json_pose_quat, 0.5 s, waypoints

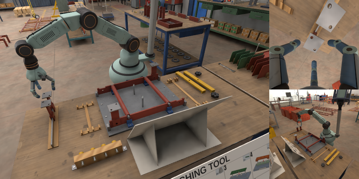R 184 -608 158, 0 0 -100, 0 -100 0, 86, tips 0 -51 147, 44 25 146, -44 25 146. Base. Camera 1073 -369 676, -76 27 -58, 36 93 -4
{"arm": {"position": [0.184, -0.608, 0.158], "rotation": [0.000, 1.000, 0.002, -0.002], "gripper": 0.086, "thumb": [0.000, -0.051, 0.147], "index": [0.044, 0.025, 0.146], "middle": [-0.044, 0.025, 0.146]}, "base": [0.000, 0.000, 0.000]}

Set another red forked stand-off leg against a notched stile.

{"arm": {"position": [0.190, -0.609, 0.119], "rotation": [0.000, 1.000, 0.006, -0.002], "gripper": 0.057, "thumb": [0.000, -0.034, 0.147], "index": [0.030, 0.017, 0.146], "middle": [-0.030, 0.017, 0.146]}}
